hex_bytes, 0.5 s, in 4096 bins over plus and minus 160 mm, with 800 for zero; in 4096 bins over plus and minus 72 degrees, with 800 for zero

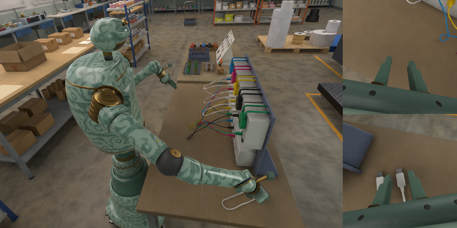R 357 783 478, 63 75 22, 34 -1 -94, 32. L -9 657 1262, 65 76 5, 8 -1 -100, 32. Base. Camera 1674, -3 58 81, 100 5 0

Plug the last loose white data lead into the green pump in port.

79D7F587D800800800B5E800800800800800800B5B800800800
